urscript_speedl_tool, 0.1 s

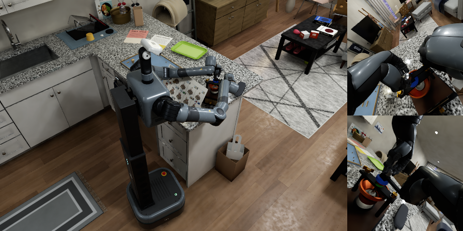R 366 1283 1609, 3 82 57, 5 -57 82, 0, tips 17 37 123, 24 49 123, 6 56 125, -14 43 56. L 297 1267 1650, 0 100 0, -50 0 -87, 19, tips 16 -28 123, 25 -64 124, 6 -63 124, -13 -40 66. Base. Camera 1494, -2 71 70, 100 2 0

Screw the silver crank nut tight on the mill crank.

speedl(in_tool([0.000, 0.000, 0.000, 0.00, 0.00, 0.00]), a=5) # right
rq_move(255) # right
set_thumb([0.000, 0.000, 0.000]) # right
set_index([0.000, 0.000, 0.000]) # right
set_middle([0.000, 0.000, 0.000]) # right
set_ring([0.000, 0.000, 0.000]) # right
speedl(in_tool([0.004, 0.004, -0.004, -0.01, 0.03, 2.02]), a=5) # left
rq_move(251) # left
set_thumb([-0.001, -0.027, -0.003]) # left
set_index([-0.009, 0.015, -0.005]) # left
set_middle([0.000, 0.016, -0.006]) # left
set_ring([0.000, 0.000, 0.000]) # left
set_base([0.000, 0.000, 0.00])
